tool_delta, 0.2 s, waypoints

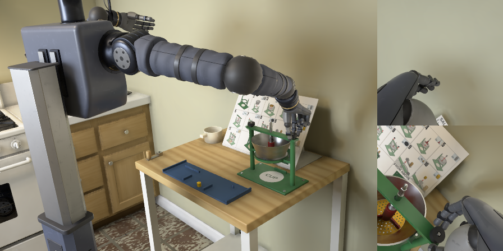R 323 485 1215, 0 100 0, 64 0 77, 31, tips 15 24 124, 23 70 125, 6 70 125, -10 40 65, -22 39 57. L -166 82 1612, 98 19 0, 3 -16 -99, 96, tips 15 12 123, 21 -106 124, 4 -106 125, -13 -107 122, -28 -104 102. Base. Camera 693, -3 33 94, 100 8 0

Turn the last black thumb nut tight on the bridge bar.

R499500500500500499500t500501500i500500500m500500500r500501501l500500501 L500500500t500500500 B500500500
